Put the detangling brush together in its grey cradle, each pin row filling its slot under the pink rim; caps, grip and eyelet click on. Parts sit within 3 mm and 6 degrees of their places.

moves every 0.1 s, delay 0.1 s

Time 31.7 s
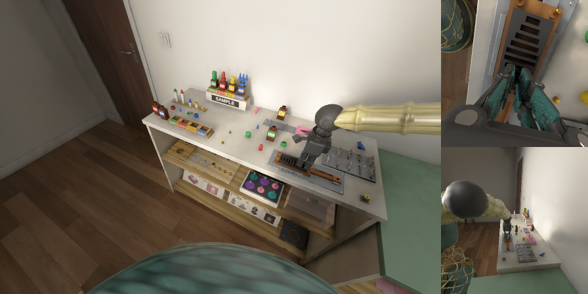C545 R585642360500600500548500588015e661535280 E510545

hold
R500499500
R499495500
R499489500
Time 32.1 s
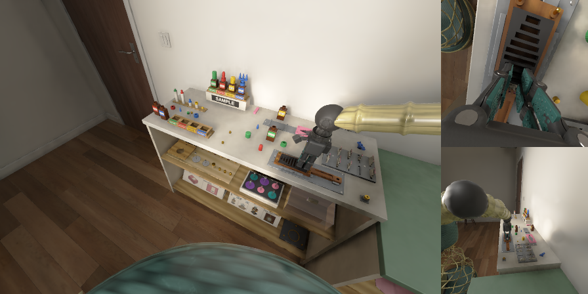C545 R586642360500600500548500588018e661535280 E510545

R502480500e503496491
R508475501500500500503e505497487
R525482503e510502481
R541491506500500500505e513507477
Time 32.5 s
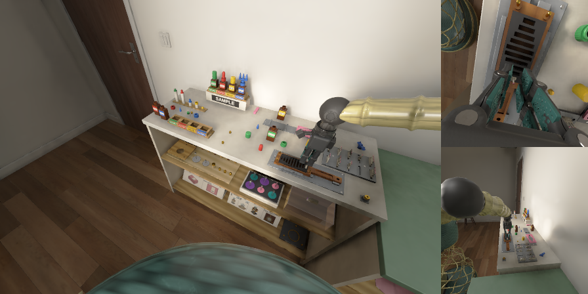C545 R587635361500600500548500588020e662533276 E510545

R549498507e515512476
R550500507500500499504e513513479
R549500507e511512481
R549499508500500499504e510512482
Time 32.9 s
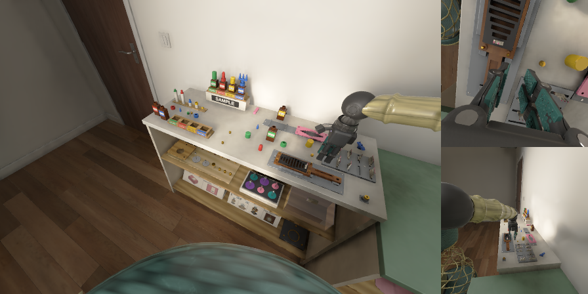C545 R607633363500600500548500588030e668538266 E510545

R549500507e509511484
R549501507e508510485
R549501507e506509489
R548500508e505508491
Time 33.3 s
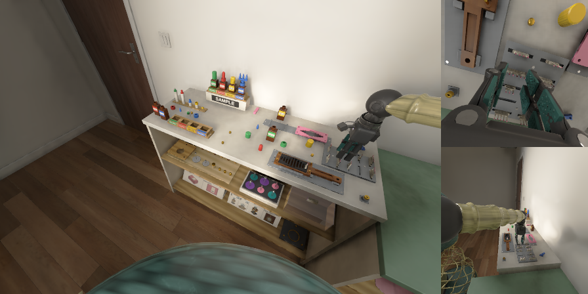C545 R629633367500600500548500588034e672543259 E510545

R545500507e504508493
R541502506
R534503505
R525504505
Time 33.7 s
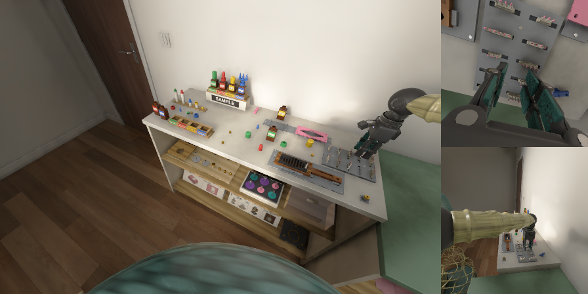C545 R649634370500600500548500588034e674546255 E510545

R514506503
R506506501
R502503500
hold
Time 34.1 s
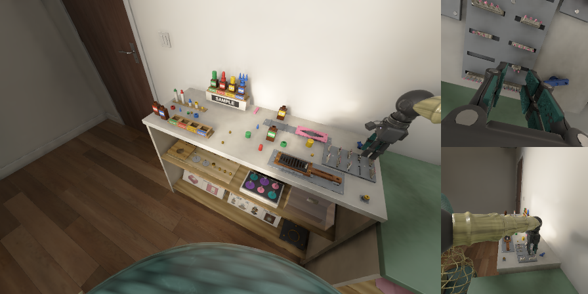C545 R657636371500600500548500588034e674548255 E510545

hold
hold
hold
R499502500
R499506500500501500500
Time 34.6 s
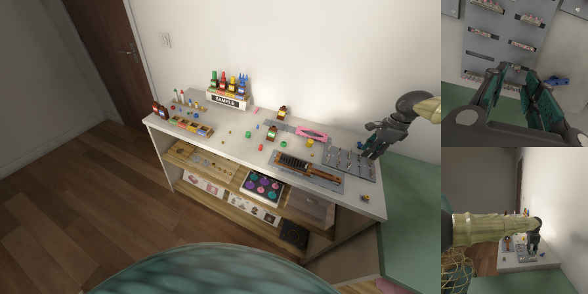C545 R657636371500600500548500588034e674548256 E510545

R499511500
R499513500
R499512500
R499510500
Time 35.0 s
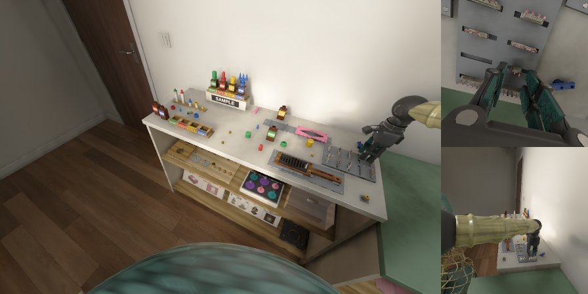C545 R657642371500600500549500587034e674548257 E510545

R499507500
R500504500
Re501504500
hold
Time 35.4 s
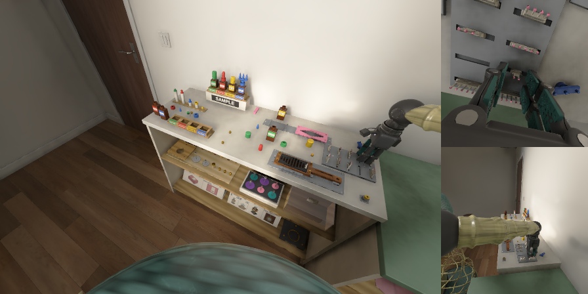C545 R657644371500600500549500587034e674549258 E510545

R499499499
R498499500500500500474
R499499500
hold
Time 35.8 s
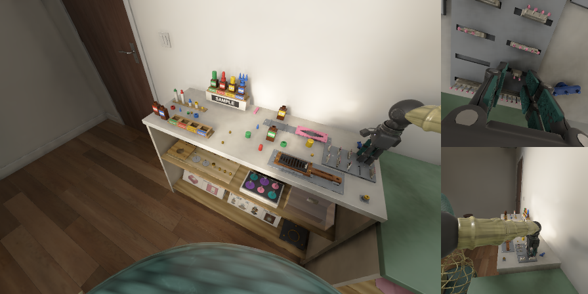C545 R657644371500600500549500587029e675550257 E510545

hold
hold
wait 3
R499494500
R497488500
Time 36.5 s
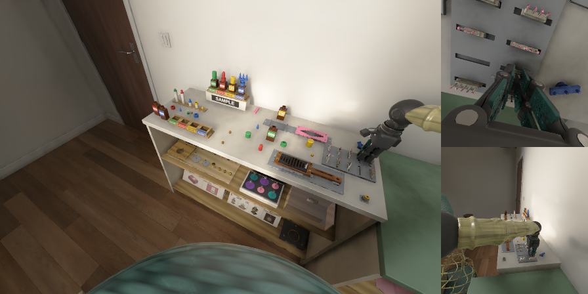C545 R657644371500600500549500587012e674550257 E510545

R490480500
R481475499
R467477499e497490502
R454484499e495490508
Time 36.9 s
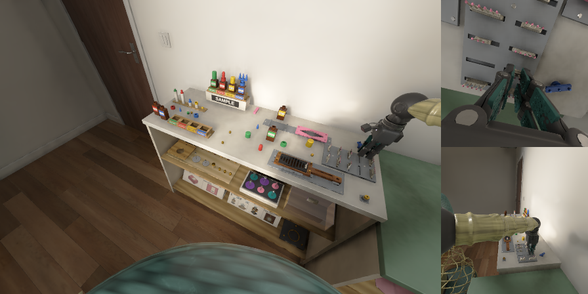C545 R653637371500600500549500587012e674547256 E510545

R449491500e493489513
R447495500e491488517
R447498500e490488519
R447500499e489488520
